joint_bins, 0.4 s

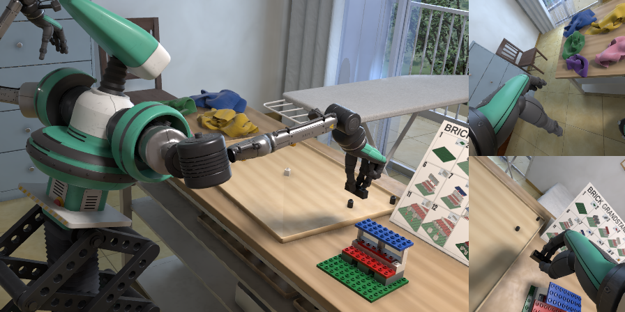R joints 77 118 -52 100 109 -60 -5, 428 -582 142, 1 1 -100, 99 -13 1, 11, tips 16 32 124, 23 58 125, 6 57 126, -10 43 56, -22 42 50. L joints 115 132 -32 123 111 -110 21, 196 471 289, -2 0 -100, -90 -43 2, 96, tips 15 12 123, 21 -106 124, 4 -106 125, -13 -107 122, -28 -104 102. Torso joints 113. Base. Camera -658 -1230 719, 66 65 -39, 72 -70 5

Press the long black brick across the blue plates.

142 124 110 73 153 110 59 0 128 128 128 128 128 128 128 128 128 128 128 128 128 128 128 128 128 128 128 128 128 128 255 128 128 128 128 128 128 128 128 128 128 128 128 128 128 128 128 128 128 128
